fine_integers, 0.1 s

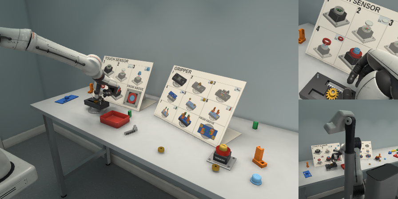R 661 -65 73, 4 30 -95, 100 -6 2, 5, tips 24 48 155, 25 86 157, 9 61 104, -14 58 92, -30 56 82. Base. Camera -186 -874 521, 80 47 -37, 50 -87 -1
66090,-6483,7257,-21323,-20050,-3455,471,2442,4761,15456,2508,8597,15667,900,6127,10420,-1399,5817,9179,-3047,5621,8243,0,0,0

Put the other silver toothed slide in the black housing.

65650,-6663,8791,-21317,-20063,-3438,475,2438,4724,15454,2504,8556,15634,883,6154,10458,-1401,5770,9289,-3022,5627,8374,2,3,0
